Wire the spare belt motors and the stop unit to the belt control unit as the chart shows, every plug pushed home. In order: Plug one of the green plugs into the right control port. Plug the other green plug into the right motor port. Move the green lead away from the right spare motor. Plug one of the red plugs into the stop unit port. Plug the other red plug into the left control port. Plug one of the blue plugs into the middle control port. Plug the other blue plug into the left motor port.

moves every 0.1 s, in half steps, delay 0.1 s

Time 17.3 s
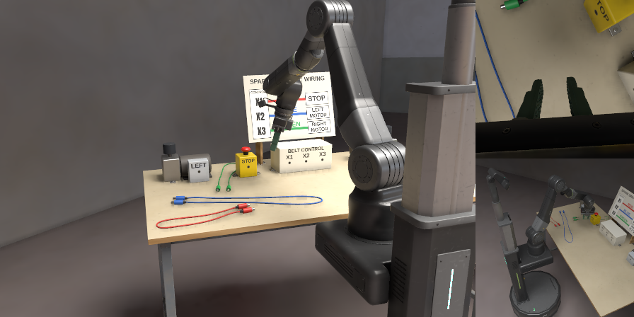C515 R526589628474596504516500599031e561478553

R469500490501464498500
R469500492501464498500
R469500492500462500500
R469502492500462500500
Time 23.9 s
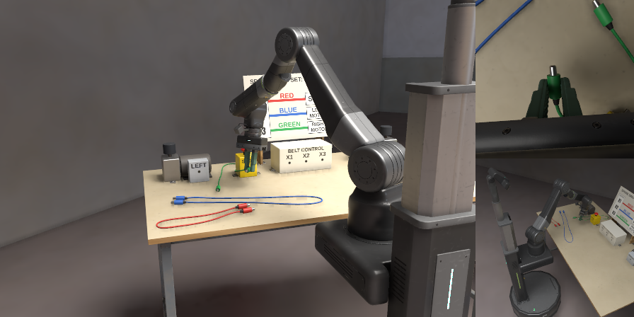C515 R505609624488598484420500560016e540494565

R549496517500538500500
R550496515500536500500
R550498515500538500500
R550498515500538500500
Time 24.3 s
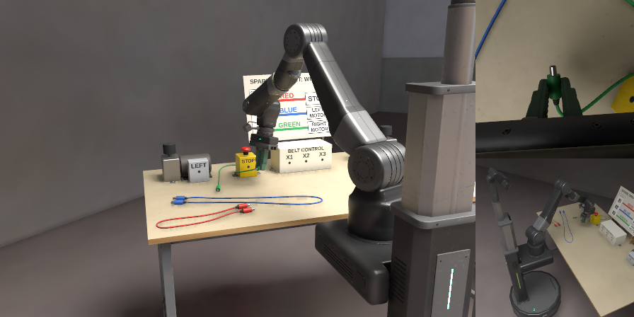C515 R515608628484598488439500579016e547492566

R549498517501538498500
R549498517501538498500
R549498517500538500500
R549496517502538501500
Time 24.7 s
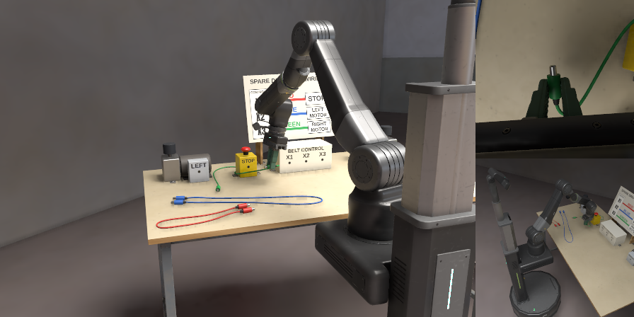C515 R525608631482598493465500593016e553490567

R550498515500538500500
R550498515500538500500
R551498518500538500500
R549498517501538498500
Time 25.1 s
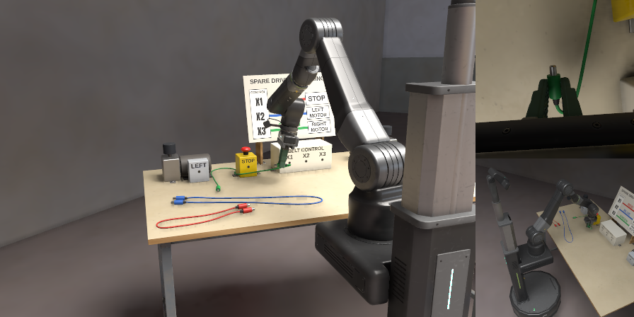C515 R536608635480598498492500600016e558488568

R549498517501538498500
R550498515500536500500
R552498516500536500500
R552498516500538500500
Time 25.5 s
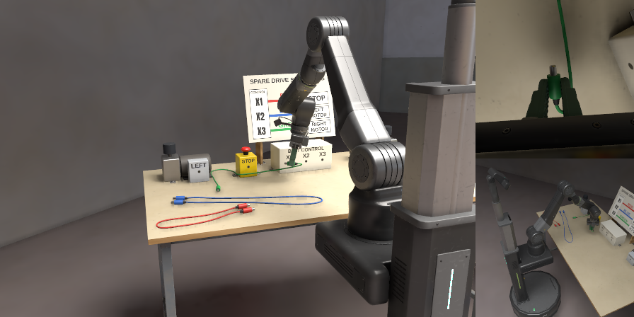C515 R546608639480598504520500598016e563487569

R549498517502538501500
R549498517503538499500
R550496515501538498500
R552496516500538500500
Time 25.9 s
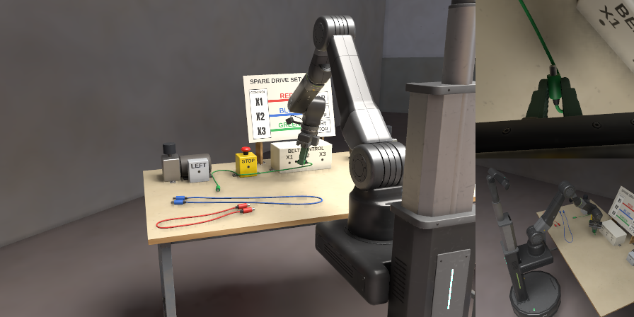C515 R557608643483598510547500588016e568487569

R552498516500538500500
R552498516500538500500
R549498517501538498500
R550498515501538498500
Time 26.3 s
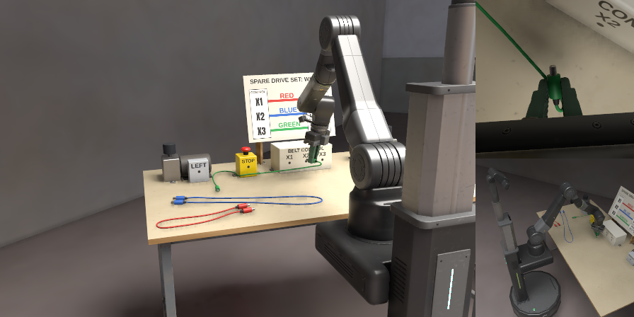C515 R568608647486598514570500571016e573487570

R552498516500538500500
R552498516500538500500
R552498516500538500500
R549500517501536498500
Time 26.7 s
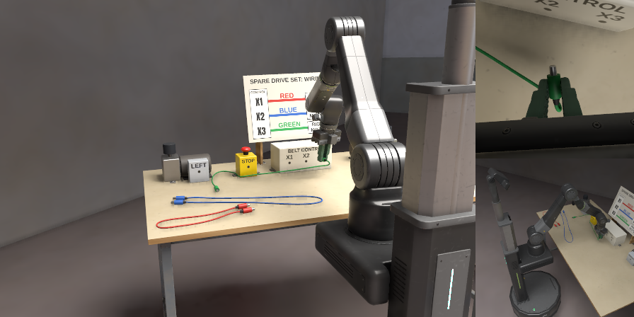C515 R579608651490598517587500549016e577488572

R546502520501534498500
R530514533500528500500
R512526546502520501500
R499534547
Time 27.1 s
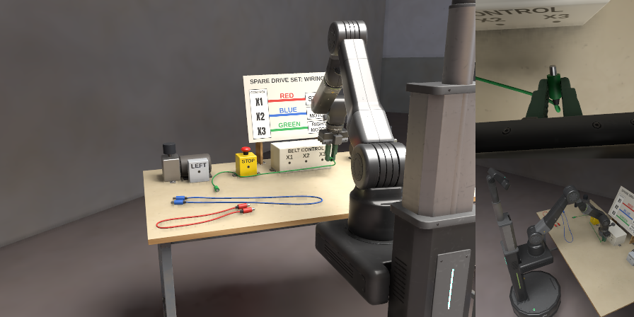C515 R587610657494598519596500527016e580490576

R492528538
R494514521
hold
hold
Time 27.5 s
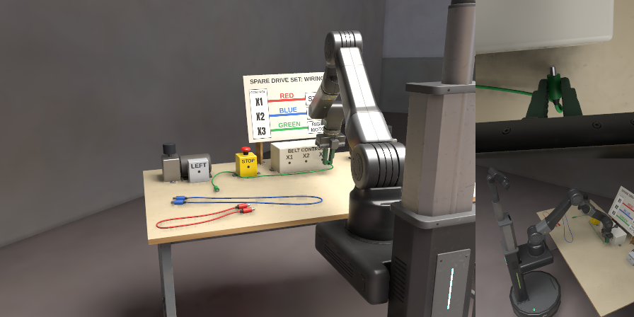C515 R586615665495598520597500525016e579497583

R499498497
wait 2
R499498497
R496500499
hold
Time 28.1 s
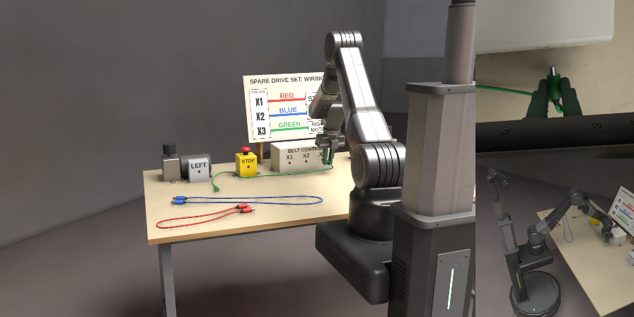C515 R586615664495598520597500525016e579497583

hold
hold
R500496506498502499500
R501496515
R498498516
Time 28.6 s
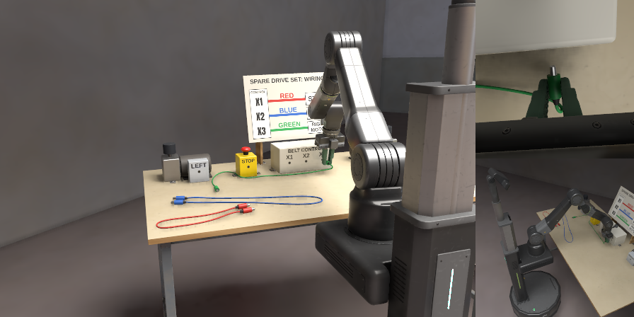C515 R585615665495598519597500525016e578498583

R497498514
R496498511
R497498514
R497500514
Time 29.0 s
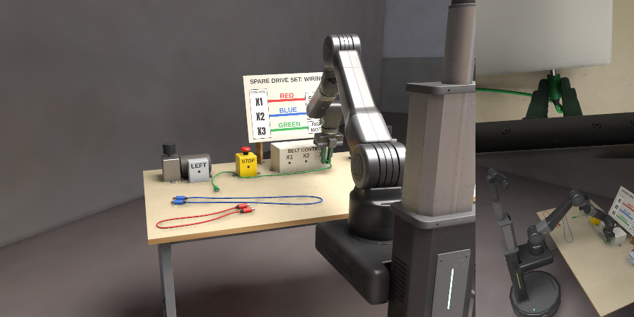C515 R585615669495598519597500524016e578500585

R496498511
R497498514
R495498518
R495498518
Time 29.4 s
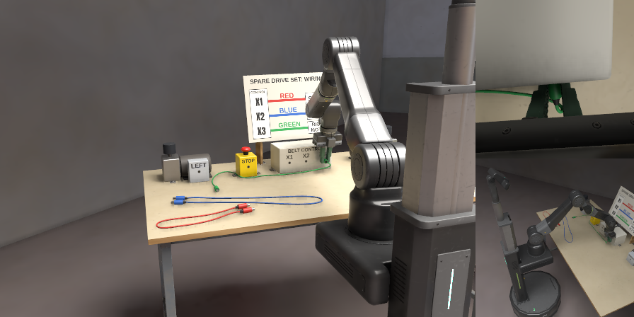C515 R584615671496598518597500524016e578502587

R495498519
hold
R498498512
hold
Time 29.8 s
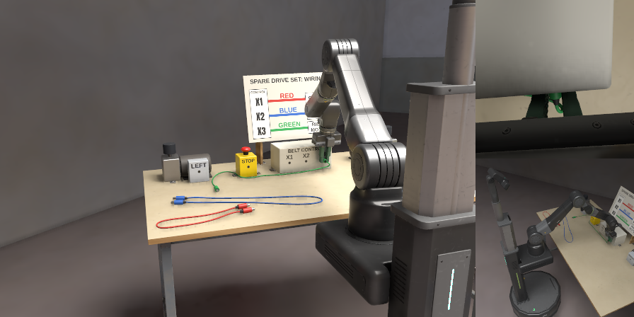C515 R584615672496598517597500524016e577503588

hold
R499498504
R501498496
hold
R500498496
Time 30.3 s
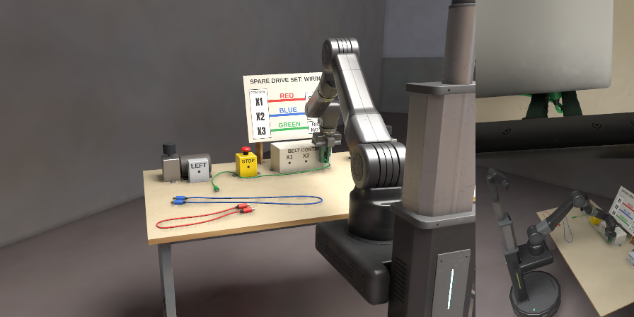C515 R584615672495598519597500524016e577502587

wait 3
R501498498
R500498500500500500515
hold
hold
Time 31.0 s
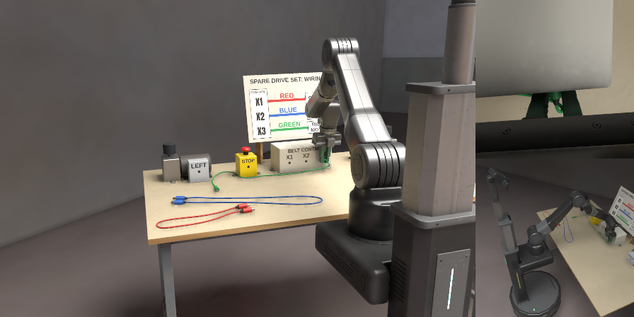C515 R584615672495598519597500524016e577502587

hold
hold
hold
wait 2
R501472485
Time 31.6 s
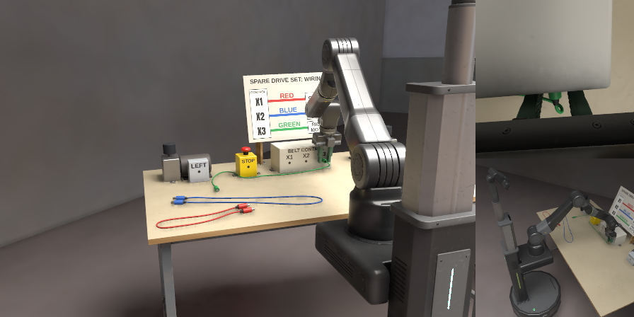C515 R584615673495598519597500524031e578502587

R504448472500498500500
R510442452500490500500
R513454439500480500500
R516472431500472500500
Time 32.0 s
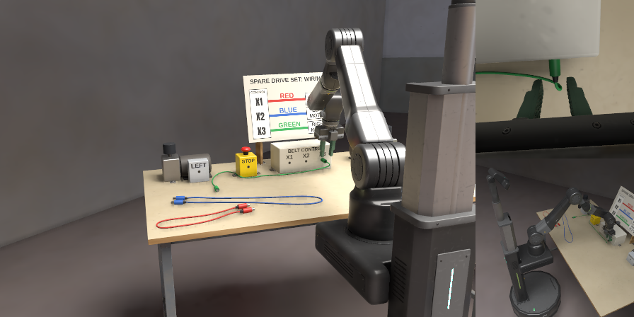C515 R585606665494598519596500529031e579495581

R515490429500466500500
R509498433498462499500
R498498437498462499500
R487500444498462499500
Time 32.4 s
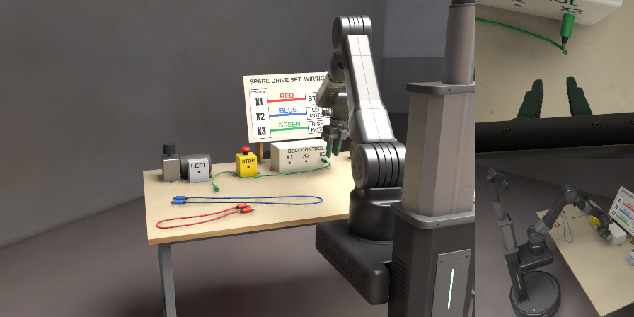C515 R588604651490598517585500553031e582487572

R476500450500462500500
R463500458498462499500
R452498464498464499500
R443500470498464499500
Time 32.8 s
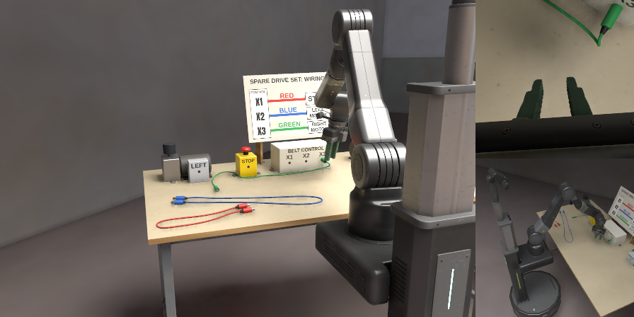C515 R582604641486598512567500574031e581483567

R437500474500462500500
R432500476500462500500
R429500479500462500500
R429500479500464500500
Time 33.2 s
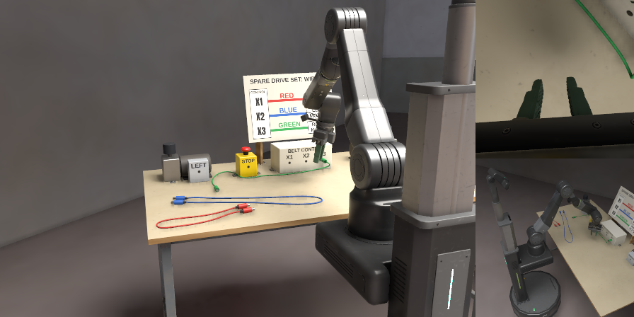C515 R568604636484598508544500590031e575482564

R429500479500464500500
R429500479499462502500
R428502481499462502500
R428502481500462500500
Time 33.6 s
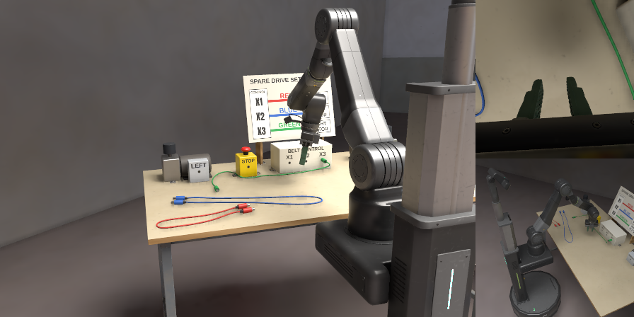C515 R553605632482598503517500599031e568482563

R429500479500464500500
R429500479500464500500
R431500480500462500500
R431500480500462500500
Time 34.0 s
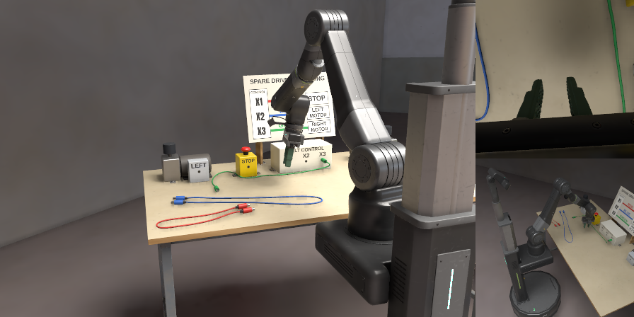C515 R537605628483598498489500599031e561483562

R431500480500464500500
R431500480500464500500
R431500480500462500500
R431500480500462500500
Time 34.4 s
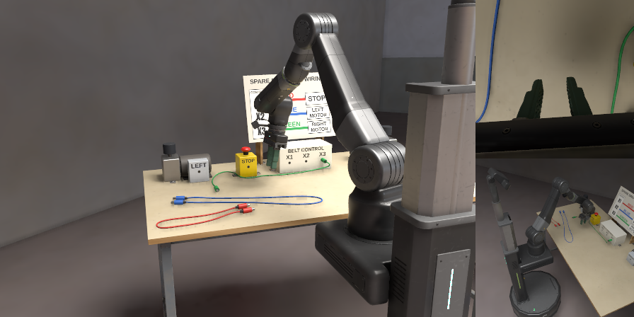C515 R522605623484599493462501593031e553485561

R431500480500462500500
R431500480500462500500
R431502480500464500500
R430502482502464501500
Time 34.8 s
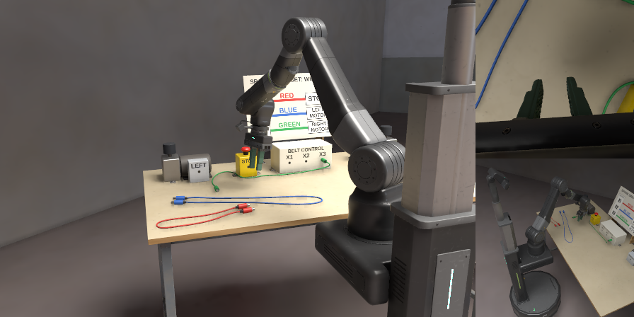C515 R507606619488599489438501578031e545488560

R433500480501462503500
R433500480499462502500
R434500481500464500500
R436500484500464500500
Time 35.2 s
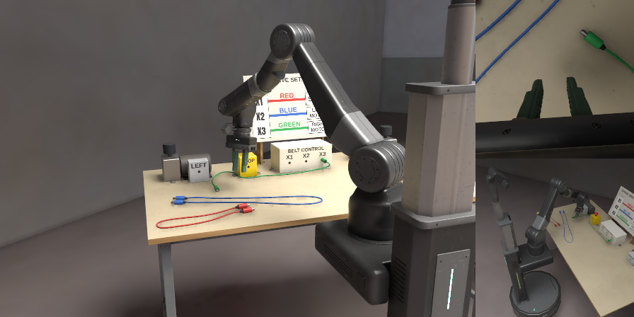C515 R492606615491599486418500558031e536492559

R439500487502462501500
R445500492502462501500
R453498495500464500500
R461498502500464500500
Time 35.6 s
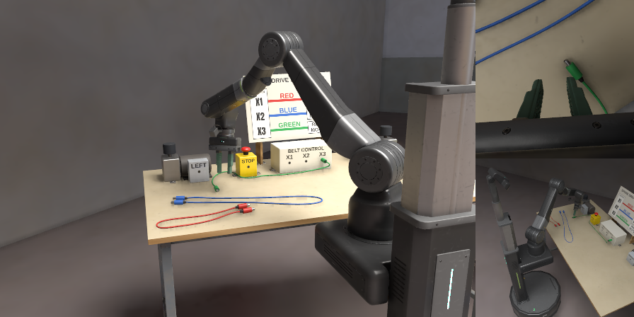C515 R479607613495599485406500533031e528497558

R469500507501462503500
R479500515501462503500
R488498521500464500500
R493498523500466500500
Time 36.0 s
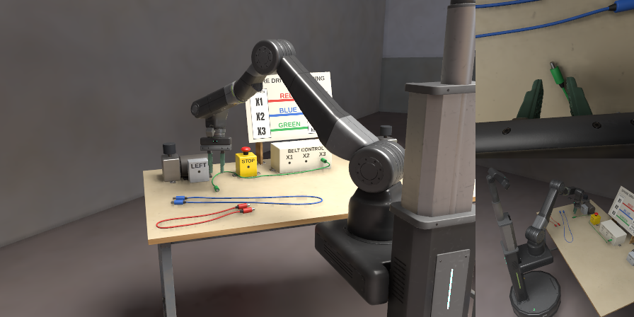C515 R473607615499599484400500506031e523502559

R497498525502468501500
R498498521502474501500
R499498515500480500500
hold
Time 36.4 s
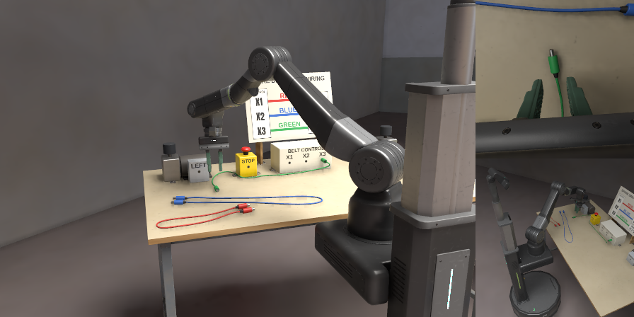C515 R471607620502599485401500484031e520507562

hold
hold
R502498501
hold
R502508494500498500500
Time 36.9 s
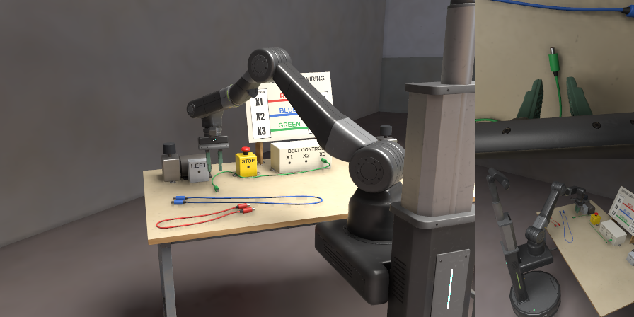C515 R471607621503599485402500481031e520508563

R502528488502496501500
R505546482502496501500
R505554481500496500500
R505550482500496500500
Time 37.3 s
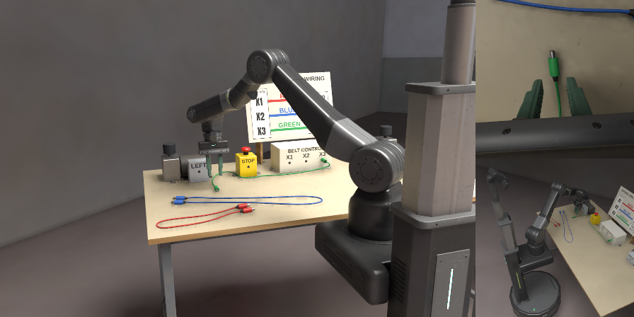C515 R471613619503599486402500479031e519509563

R502540488
R503530493
R504524495
R504516495
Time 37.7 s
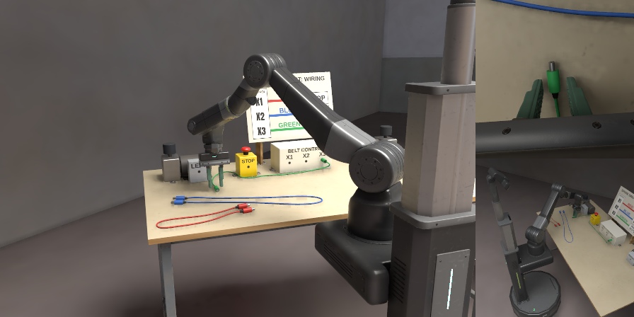C515 R472622616504599485403500477031e517512563

R501506496
hold
hold
R503498499499500502470
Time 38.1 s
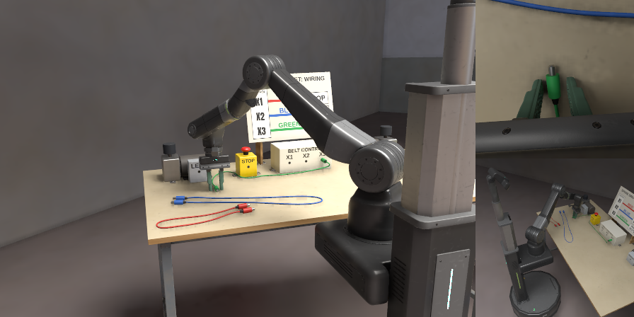C515 R472624616504599485403500477031e516513563

hold
hold
hold
hold
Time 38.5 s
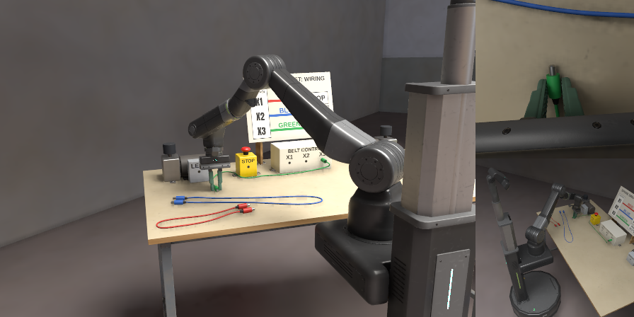C515 R472624616503599485403500477016e516513564

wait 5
R504498500
hold
hold
hold
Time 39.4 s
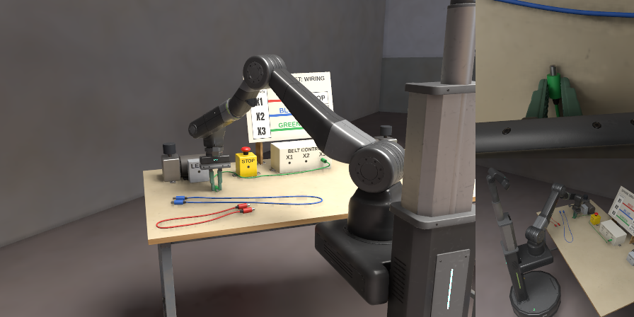C515 R472624616503599485403500477016e517513564

R503470497
R505440498
R520424503500508500500
R539430509500518500500
R558454516500528500500
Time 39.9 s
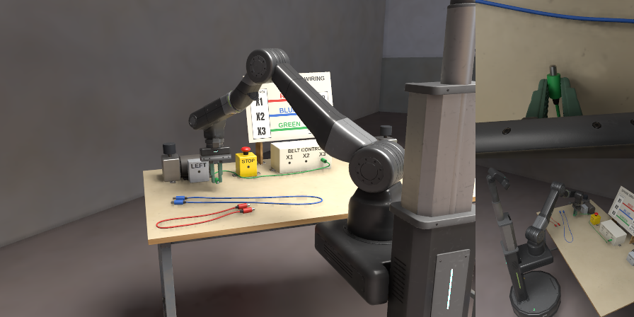C515 R474615616503599485402500480016e520507562

R570480518500536500500
R576496521500538500500
R576498521501538498500
R576498519501538498500
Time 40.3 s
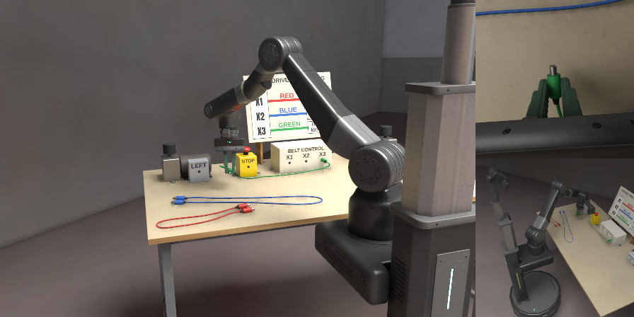C515 R487609620499599485400499504016e529500563

R576498519500538500500
R578496521500538500500
R578498521500538500500
R576498521500536500500
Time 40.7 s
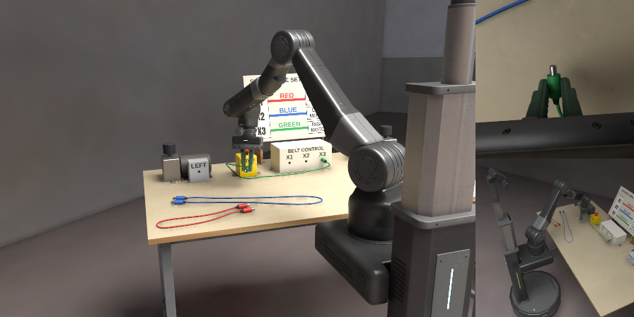C515 R503609625495599486405500532016e538496565

R576498521500536500500
R576498521500538500500
R576496521500538500500
R576496521501538498500
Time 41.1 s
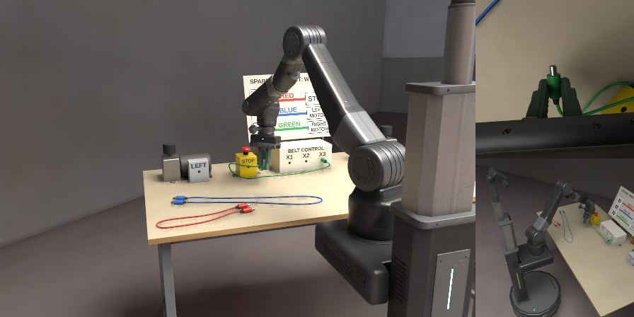C515 R519609630491599488418500557016e547493568

R576498521501538498500
R576498521500538500500
R578498521500538500500
R578498521500538500500
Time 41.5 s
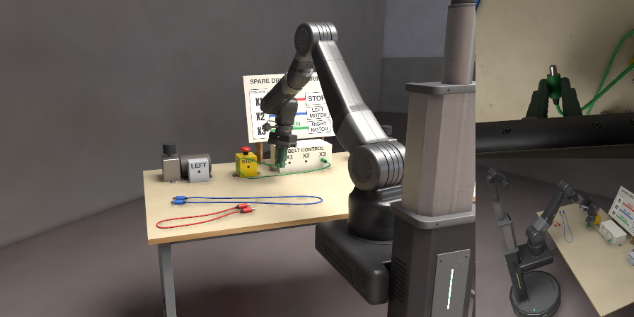C515 R535608635488599491437500578016e556491570

R576498521500538500500
R576498521501538498500
R576498521501538498500
R576498521500536500500
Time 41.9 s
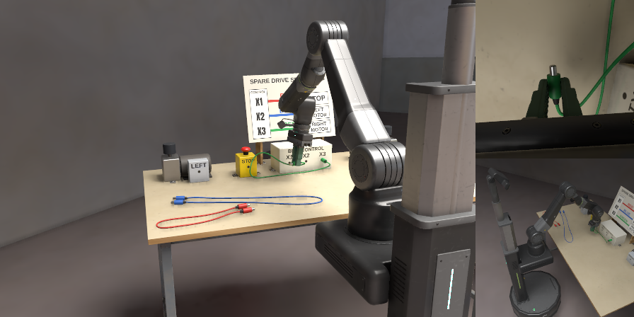C515 R552608640486599494462500593016e565490572

R576498521500536500500
R578498521500538500500
R576498521501538498500
R576498521501538498500
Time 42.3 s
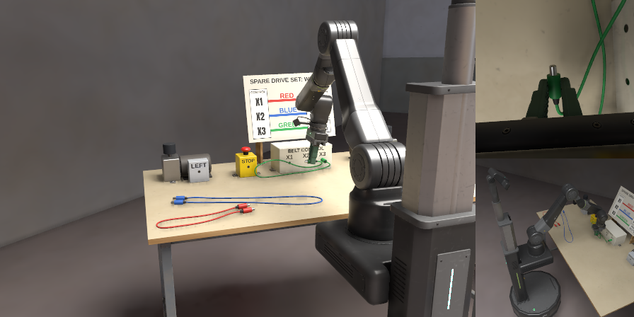C515 R568608645485599498489500599016e573490575

R576498521500538500500
R578498521500538500500
R576498521500538500500
R576498521501538498500
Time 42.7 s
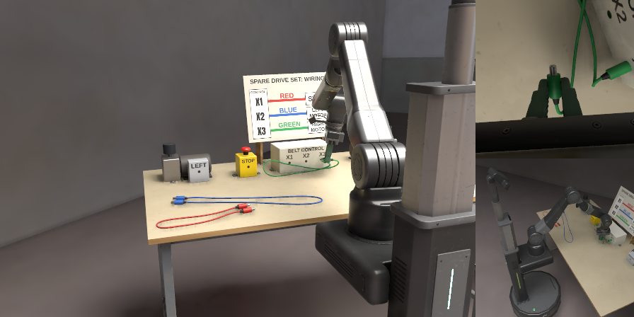C515 R584608650485599502518500598016e581491577

R576498521501538498500
R576498521500538500500
R576498521500538500500
R576498521501538498500
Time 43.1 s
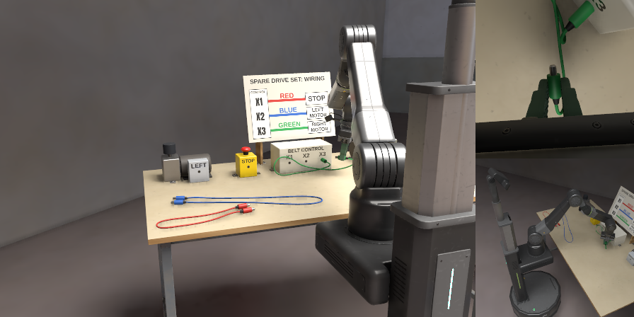C515 R601608655486599506545501589016e589494579

R576498521501538498500
R576498521502538501500
R576498521502536501500
R576498519501538498500
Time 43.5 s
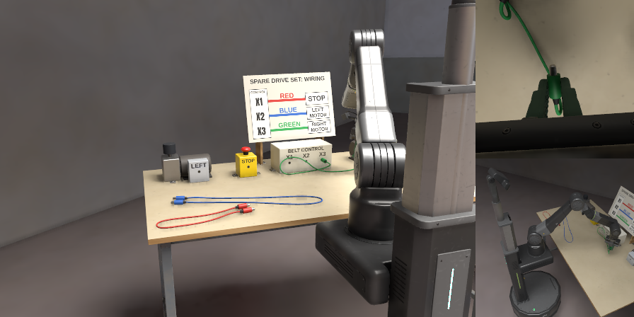C515 R617608660489599510568500573016e597497582

R576496519501538498500
R576496521500538500500
R576498521500538500500
R573500522501536498500
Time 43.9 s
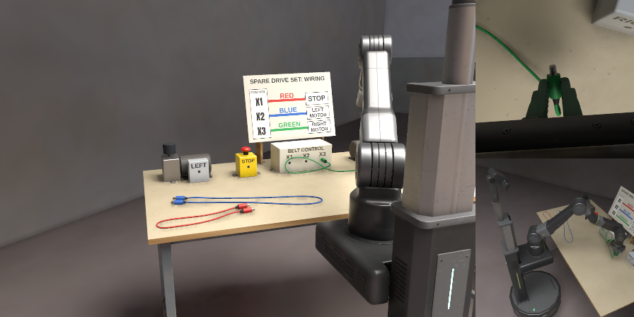C515 R634608665492599513586500551016e605502585

R568502524501534498500
R548514536500528500500
R523528547502518501500
R503532548501508498500
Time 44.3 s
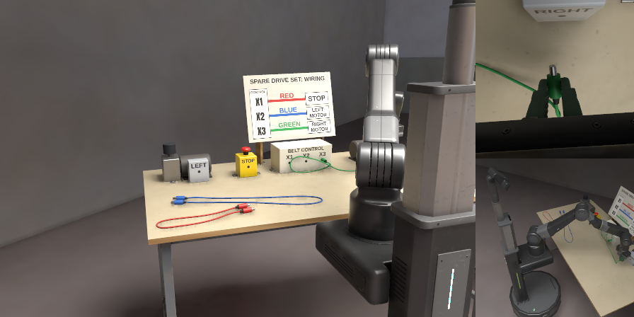C515 R648609671495599514596501528016e611510589

R491526539
R492514521
R496502505502500501500
hold
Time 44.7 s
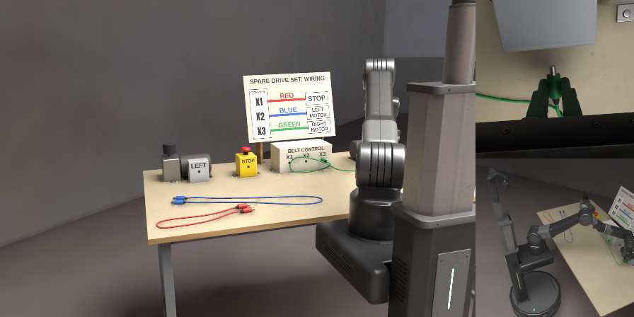C515 R648615680497599514597500525016e611519595

hold
hold
hold
R496498499
hold
